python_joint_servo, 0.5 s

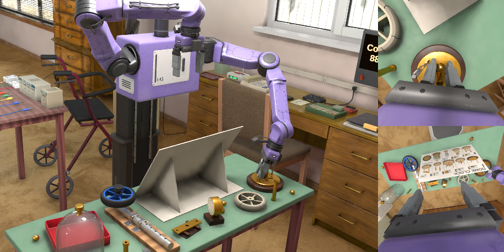R joints 153 41 58 109 100 111 -160, 396 -152 508, 0 0 -100, 0 100 0, 94. L joints 87 37 53 78 102 63 -122, 493 206 50, -21 -23 -95, -75 66 0, 26. Torso joints 830. Base. Camera 1535 -1184 884, -69 64 -35, 66 75 6
right.servo_j([2.676, 0.708, 1.016, 1.909, 1.753, 1.936, -2.799])
right.gripper.move(0.094)
left.servo_j([1.520, 0.641, 0.918, 1.363, 1.785, 1.103, -2.134])
left.gripper.move(0.026)
torso.move(0.830)
base.move(0.000, 0.000, 0.000)

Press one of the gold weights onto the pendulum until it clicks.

right.servo_j([2.677, 0.711, 1.015, 1.911, 1.753, 1.936, -2.799])
left.servo_j([1.730, 0.713, 0.881, 1.559, 1.698, 1.185, -2.025])
left.gripper.move(0.033)
